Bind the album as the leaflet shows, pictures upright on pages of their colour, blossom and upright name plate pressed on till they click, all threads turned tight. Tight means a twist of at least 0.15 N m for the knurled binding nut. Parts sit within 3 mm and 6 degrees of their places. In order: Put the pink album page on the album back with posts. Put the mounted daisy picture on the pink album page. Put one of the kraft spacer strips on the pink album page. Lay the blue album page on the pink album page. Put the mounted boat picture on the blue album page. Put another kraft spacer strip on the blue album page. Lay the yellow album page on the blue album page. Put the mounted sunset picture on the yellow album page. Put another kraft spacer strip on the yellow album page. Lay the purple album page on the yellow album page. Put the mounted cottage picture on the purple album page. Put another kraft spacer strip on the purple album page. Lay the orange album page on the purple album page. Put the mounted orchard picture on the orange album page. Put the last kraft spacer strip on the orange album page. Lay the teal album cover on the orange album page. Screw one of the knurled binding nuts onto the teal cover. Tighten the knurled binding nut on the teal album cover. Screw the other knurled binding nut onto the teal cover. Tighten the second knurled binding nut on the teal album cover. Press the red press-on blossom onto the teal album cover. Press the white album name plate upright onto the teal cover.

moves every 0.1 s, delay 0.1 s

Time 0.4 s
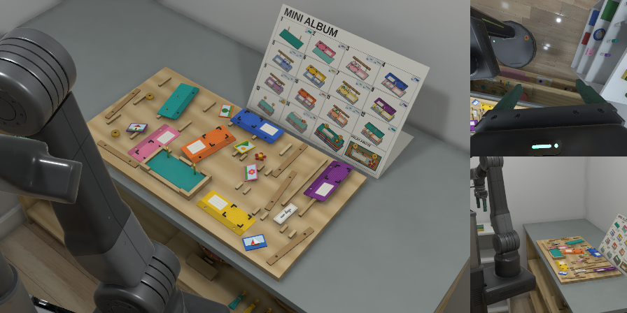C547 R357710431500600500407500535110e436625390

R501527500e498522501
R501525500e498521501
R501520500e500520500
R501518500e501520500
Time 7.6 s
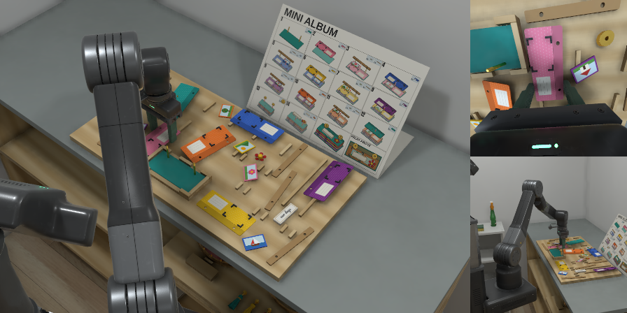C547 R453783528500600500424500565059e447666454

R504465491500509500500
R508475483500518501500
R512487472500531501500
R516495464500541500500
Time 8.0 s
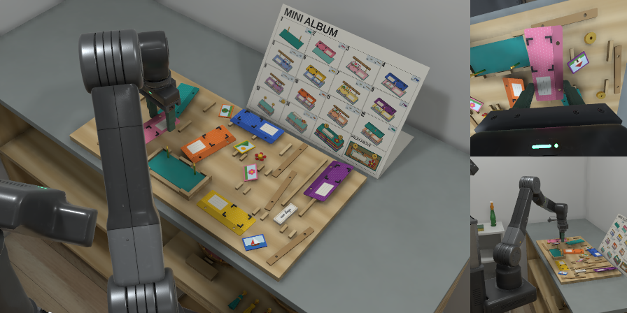C547 R455770523499600500438499578059e450659444

R518499459500546500500
R519499457500548500500
R519499456500549500500
R518499457499548500500
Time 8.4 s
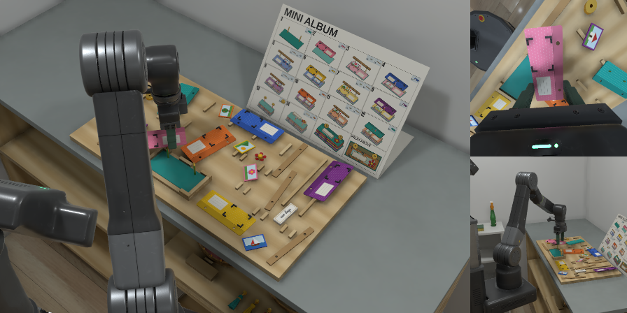C547 R462770506500600501502499600059e454651433

R516500461499544500500
R514500467500537500500
R509499478500524500500
R505499488500513500500
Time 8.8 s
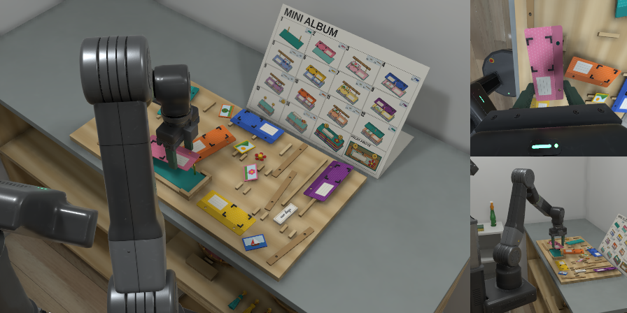C547 R469770490500600501558500581059e456647424

hold
hold
R500499499500500500500
hold
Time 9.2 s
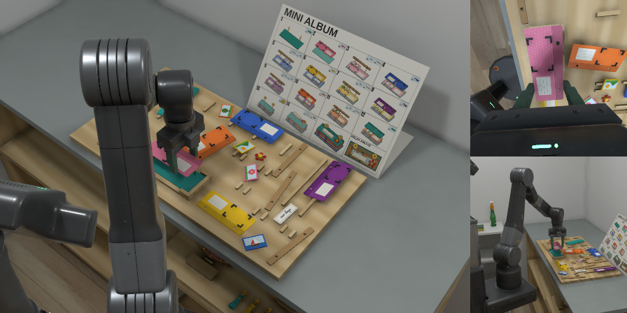C547 R469770488500600501564500577059e456647423

R500500499
R500503500
R500505500499500500500
R500505500
R500505500
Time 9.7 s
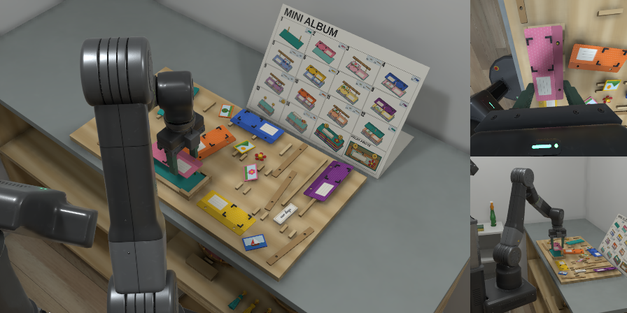C547 R469771489500600500564500577059e456647424

R500505499
R500506499
R500510499
R500514499
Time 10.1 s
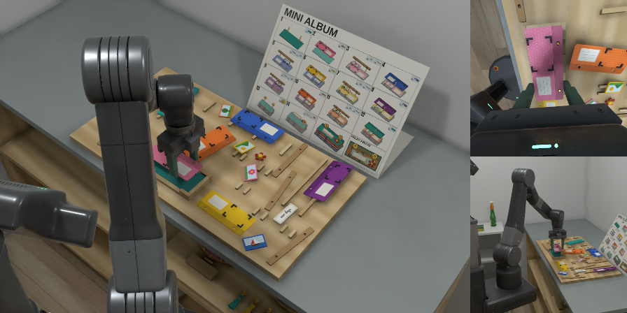C547 R469774489500600500564500577059e456648426

R500517499
R500517499
R501514499
R501509499
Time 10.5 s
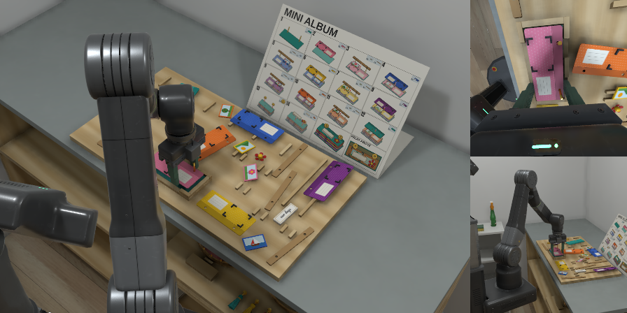C547 R469781489500600500564500577059e456651431

R500504499
hold
hold
hold
R500500499500500500510
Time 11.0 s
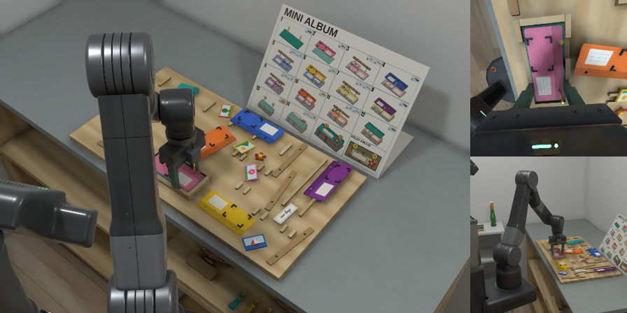C547 R469783489500600500564500577059e456652433

R500500499500500500508
hold
hold
hold
